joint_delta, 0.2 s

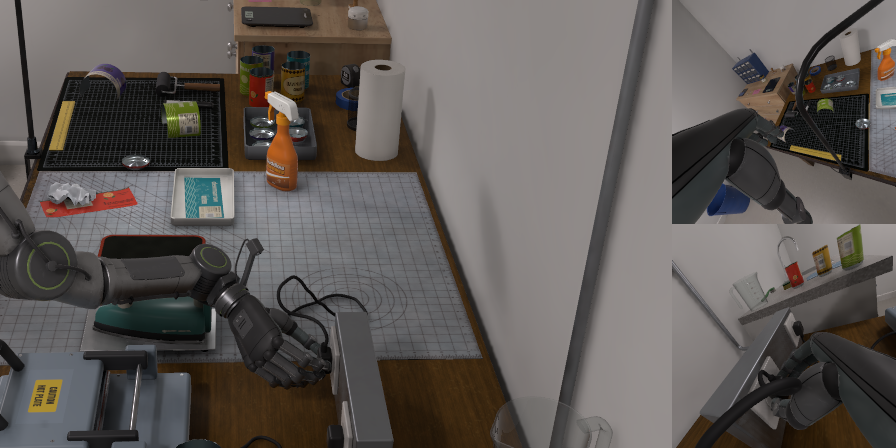R joints 9 22 63 135 74 -8, 530 -700 850, 59 -62 -51, -72 -69 -1, 29, tips 17 33 148, 24 79 150, 5 80 150, -15 71 145, -33 73 130. L joints 34 52 98 48 -92 16, 689 495 1235, 0 0 -100, -100 0 0, 114, tips 18 13 147, 25 -124 148, 5 -124 149, -15 -125 145, -33 -123 122. Torso joints 936. Camera -563 -1575 1892, 69 54 -49, 64 -77 5

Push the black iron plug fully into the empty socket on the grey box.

R503500496500500501501t500499500i500501500m500501500r500501500l500501500
